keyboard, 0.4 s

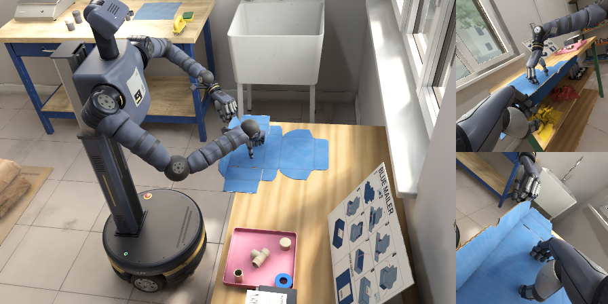R 3 1164 1350, 1 100 0, 17 -1 99, 61, tips 15 8 124, 21 85 125, 4 83 125, -12 85 122, -26 83 111. L -108 1147 1549, 10 90 -43, -70 37 60, 12, tips 15 -33 124, 21 -60 126, 4 -60 126, -12 -61 122, -28 -62 109. Base. Camera 1961, -6 65 75, 100 9 0

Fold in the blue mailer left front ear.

R> x2 thumb 0 -1 0 L> d39 r15 s4 e2 j1 x1
